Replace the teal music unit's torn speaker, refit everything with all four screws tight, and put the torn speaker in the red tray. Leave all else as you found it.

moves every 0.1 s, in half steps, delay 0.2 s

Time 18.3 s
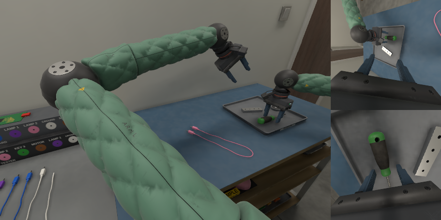C531 R635621420500600500461500592058e746577362 L580557414565575514427566483062e445532329

R498496499500500500460
R500498497500500500460
R500496497500500500460
R501496498500500500480
hold
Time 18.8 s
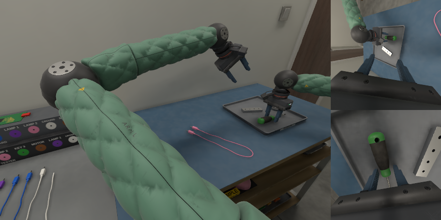C531 R635621420500600500461500592030e746577362 L580557414565575514427566483062e445532329

hold
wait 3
R498468499e492488507
R497438498502502501500e491474508
R491408498499502507500e490466510
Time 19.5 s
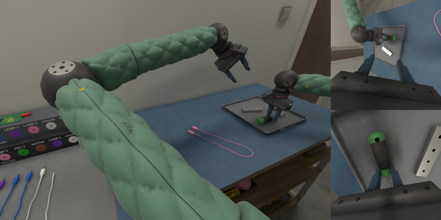C531 R635621420500600499461501592027e746577362 L580557414565575514427566483062e445532329

R484400498497504513500
R473402502494506523500
R463426501491508534500
R456450501489508542500
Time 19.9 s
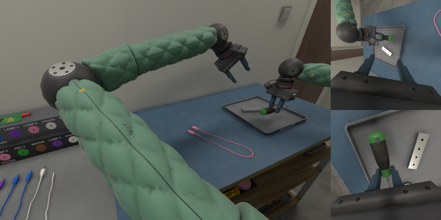C531 R633605420495600499463499593027e746571362 L580557414565575514427566483062e445532329

R450458501488510547500
R450460501485510547500
R448460502484510549500
R446462500485508547500
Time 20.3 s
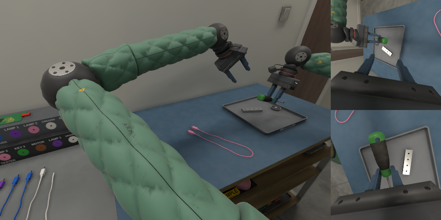C531 R625593420468595493469497595027e747573362 L580557414565575514427566483062e445532329

R443462498488508541500e487540507
R432464492488506531500e472528519
R422468486493504522500e458514530
R421478483496502512500 L498498496
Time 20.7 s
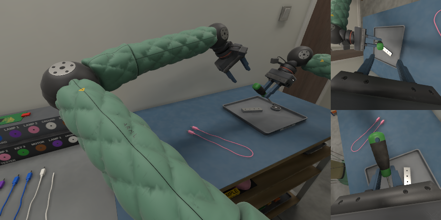C531 R613586421439578486476499597027e746581361 L580557414565575514427566483062e445532329

R436486484
R462490490
hold
hold
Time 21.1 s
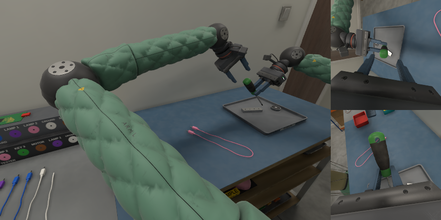C531 R598581418431571484478500598027e739582366 L580557414565575514427567483062e445532329

hold
hold
hold
hold
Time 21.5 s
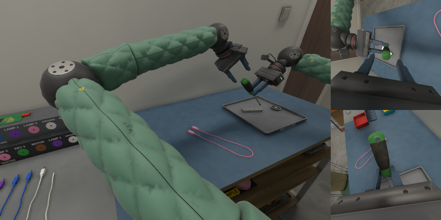C531 R597581418431571484478500598027e738582367 L580557414565575514427567483062e445532329

L519518502
L539542506
L554560510e535522546
L560564512e539518547
L554558510e539518544
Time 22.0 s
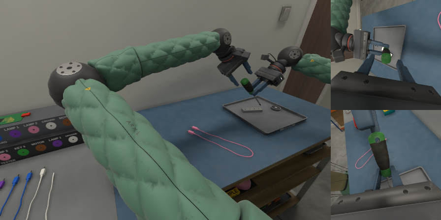C531 R597581418431571484478500598027e738582367 L585563415565575514427566483062e447533332

L542546505e533518536
L523524503
L508508499
hold
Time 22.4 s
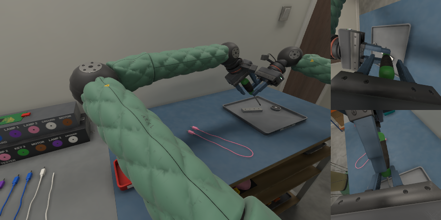C531 R597581418431571484478500598027e738582367 L595575417565575514427566483062e453535339

hold
L498496499500500500460
L498496499500500500460
L500498497500500500460
L500498497502500501460
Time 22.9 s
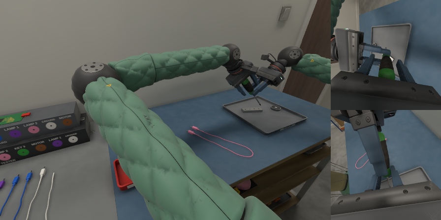C531 R597581418431571484478500598027e738582367 L596575417565575514427566483062e454535340

L500496497503500500476
L500496497501500498500
hold
hold
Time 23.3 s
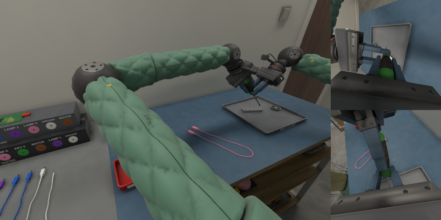C531 R597581418431571485478500598027e738582367 L596575417565575514427566484029e454535340

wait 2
R500496497499500502507
hold
R498498499500500500510
hold
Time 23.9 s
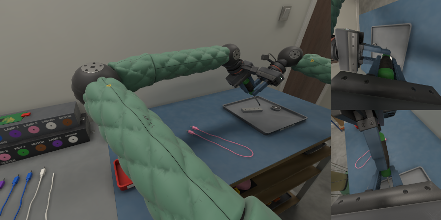C531 R597581418431571484478500598027e738582367 L596575417565575514427567483029e454535340

R498496496500500500526
R500496497
hold
hold
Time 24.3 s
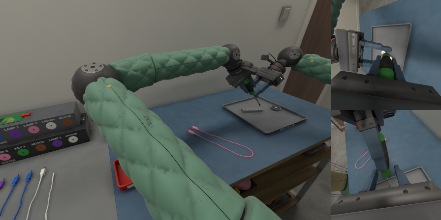C531 R597581418431571484478500598057e738582367 L596576417565574515427567484029e454535340

hold
hold
B500501504
B499506514
B499512530
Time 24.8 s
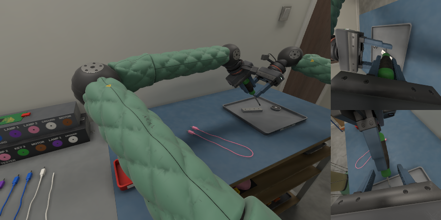C531 R597581418431571484478500597063e738582367 L595576417565575515427567484029e454535340

B498518545
B497523558
B496527567
B496530573
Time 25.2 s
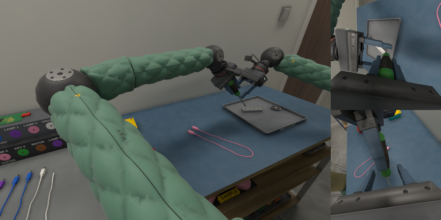C531 R573581415433571477468500595063e723582377 L572576414563575521429567476029e441535327

B496530573
B496529573
B497525564
B497522555
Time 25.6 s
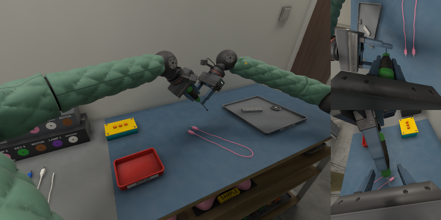C531 R524581401439571464449500586063e680582394 L523575400558574534436567462029e414535289

B498517542
B499511526
hold
hold
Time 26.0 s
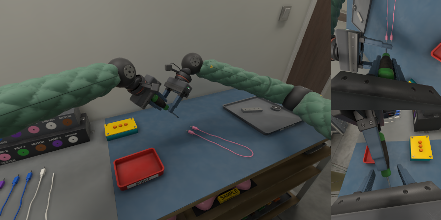C531 R492581386445571456437500578063e644582402 L491575384553574542442567454029e399535256

hold
hold
hold
B500500500
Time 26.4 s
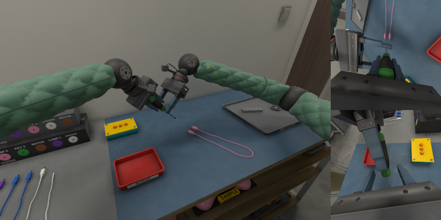C531 R491581386445571455437500577063e640582402 L490576384552575542442567453029e397535252

Re499478502 L501498498
R501498498e512454502
Re510444500
Re507450501
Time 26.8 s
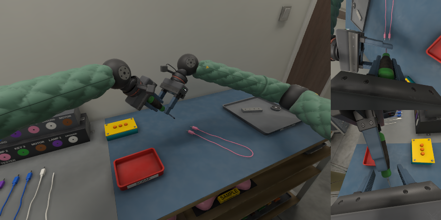C531 R490581385445571455437500577063e640580403 L490576384552574542442567453029e397535251

Re504446498 Le501502508
Re504452498
Re500448497
Re498446496
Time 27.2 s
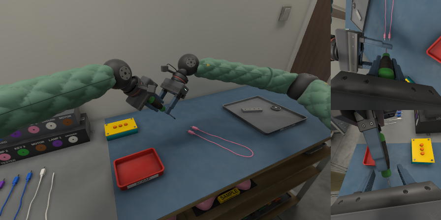C531 R491581385445571455437500577063e644568402 L490576384552575542442567453029e397535252

Re498452496 L501496496
Re497450495
Re494452495
Re492452494
